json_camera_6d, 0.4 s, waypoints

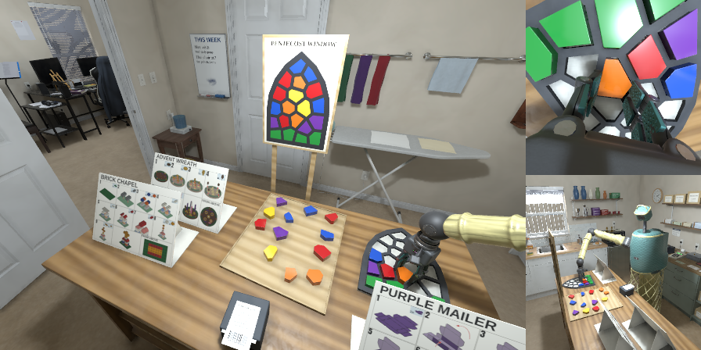R 529 345 785, 0 83 56, -43 -50 75, 47. Base. Head 0 33. Camera 1626, 0 -83 -55
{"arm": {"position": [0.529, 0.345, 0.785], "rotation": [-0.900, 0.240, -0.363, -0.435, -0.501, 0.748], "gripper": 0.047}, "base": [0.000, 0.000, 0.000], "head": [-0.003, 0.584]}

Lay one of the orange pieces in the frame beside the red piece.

{"arm": {"position": [0.529, 0.350, 0.789], "rotation": [-0.901, 0.239, -0.363, -0.435, -0.502, 0.748], "gripper": 0.036}, "base": [0.000, 0.000, 0.000], "head": [-0.001, 0.584]}
